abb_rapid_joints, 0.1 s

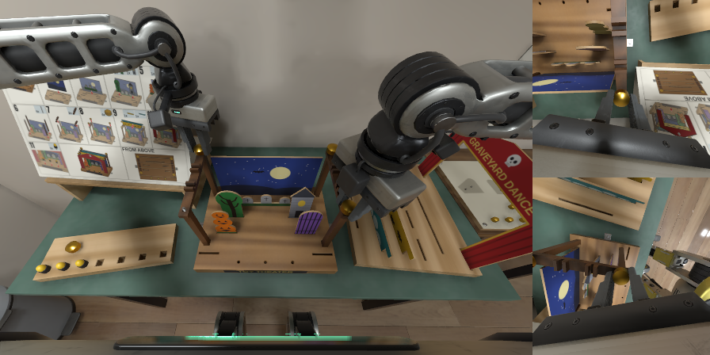R joints 92 49 -89 137 -87 91 154, 290 -148 219, 0 0 -100, -92 -40 0, 26. L joints 97 40 -96 103 -85 87 -133, 440 150 221, 0 -1 -100, 27 96 0, 26. Torso joints 422. Base. Head 0 52. Camera 115 0 528, 61 0 -79, 0 -100 0
T_ROB_R: MoveAbsJ [91.5,49.3,-88.6,136.9,-87.2,91.1,154.3], vmax, fine, tool0;
T_ROB_R: g_MoveTo 26.0;
T_ROB_L: MoveAbsJ [97.0,40.0,-96.3,103.1,-85.2,86.7,-132.9], vmax, fine, tool0;
T_ROB_L: g_MoveTo 25.7;
Set_torso [421.6];
Set_base [0.0,0.0,0.0];
Set_head [0.1,52.1];

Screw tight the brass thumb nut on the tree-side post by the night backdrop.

T_ROB_R: MoveAbsJ [91.3,49.4,-88.4,136.9,-87.2,91.2,167.4], vmax, fine, tool0;
T_ROB_R: g_MoveTo 16.9;
T_ROB_L: MoveAbsJ [96.5,39.8,-95.8,103.0,-85.7,87.3,-145.8], vmax, fine, tool0;
T_ROB_L: g_MoveTo 17.7;
Set_base [0.0,0.1,0.0];
Set_head [0.0,52.0];
